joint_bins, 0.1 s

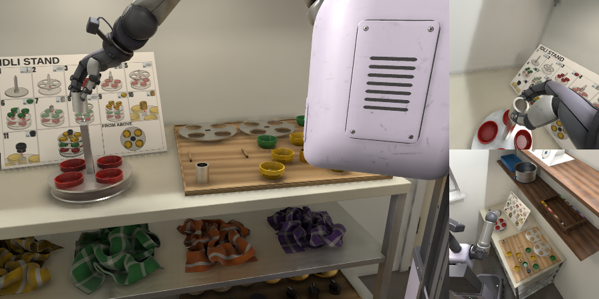R joints 143 16 2 99 40 1 -15, 613 -180 215, 24 44 -86, 88 -48 0, 24, tips 13 23 104, 20 59 105, 5 60 104, -8 36 47. Torso joints 796. Base. Camera 91 471 384, 28 -89 -35, -95 -30 0

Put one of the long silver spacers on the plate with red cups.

126 126 128 130 127 132 128 30 128 128 128 128 128 128 128 128 128 128 128 128 128 128 128 128
